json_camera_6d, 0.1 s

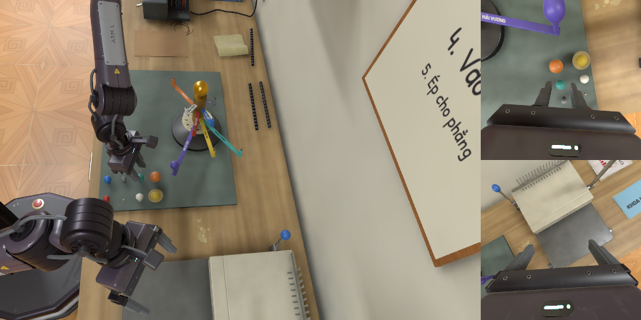R -159 223 664, 30 61 73, -32 79 -52, 110. L -289 31 992, 10 54 83, -18 83 -52, 36. Base. Camera 984, 16 -50 -85
{"right": {"position": [-0.159, 0.223, 0.664], "rotation": [0.899, 0.073, -0.432, -0.316, 0.790, -0.525], "gripper": 0.110}, "left": {"position": [-0.289, 0.031, 0.992], "rotation": [0.979, 0.099, -0.176, -0.178, 0.834, -0.523], "gripper": 0.036}, "base": [0.000, 0.000, 0.000]}

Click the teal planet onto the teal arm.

{"right": {"position": [-0.159, 0.223, 0.664], "rotation": [0.899, 0.072, -0.432, -0.316, 0.790, -0.525], "gripper": 0.110}, "left": {"position": [-0.292, 0.044, 1.012], "rotation": [0.979, 0.101, -0.177, -0.180, 0.834, -0.522], "gripper": 0.036}, "base": [0.000, 0.000, 0.000]}
